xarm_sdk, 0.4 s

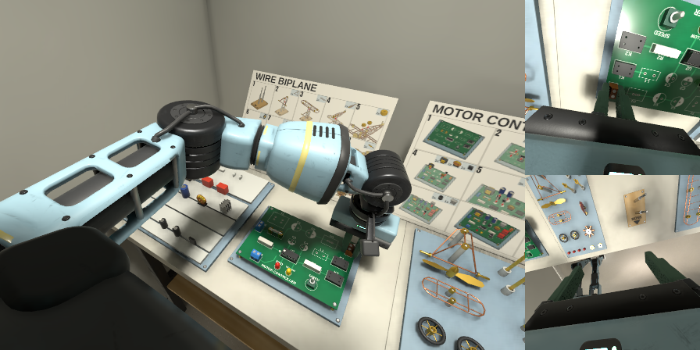R 413 -384 324, 0 0 -100, 0 -100 0, 110. L 517 28 27, 0 0 -100, -1 100 0, 13. Base. Head 31 41. Camera 172 44 492, 64 39 -66, 52 -85 0
right.set_servo_cartesian([413.1, -383.9, 324.5, -179.9, -0.1, 0.0])
right.set_gripper_position(850)
left.set_servo_cartesian([516.6, 28.1, 26.9, 179.8, 0.1, -179.4])
left.set_gripper_position(99)
base.move(0.0, 0.0, 0.0)
head.move(31.4, 41.3)

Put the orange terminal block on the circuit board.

right.set_servo_cartesian([413.3, -383.9, 324.4, -179.9, -0.1, 0.0])
left.set_servo_cartesian([516.5, 28.1, 26.1, 179.8, 0.1, -179.4])
left.set_gripper_position(215)
